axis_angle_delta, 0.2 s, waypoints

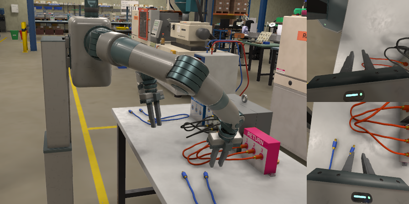R 521 -398 929, 3 38 -93, 100 -6 1, 29. L 359 -57 993, 13 -21 -97, 87 50 1, 32. Base. Camera -99 -1466 1544, 29 92 -28, 96 -29 3

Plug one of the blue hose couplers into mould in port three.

right position: -3.3 -0.4 -1.1; rotation: 0.43 -0.07 -0.90 15.5
left position: -2.3 0.5 -0.3; rotation: 0.27 0.29 -0.92 4.4
base: 0.0 0.0 0.0
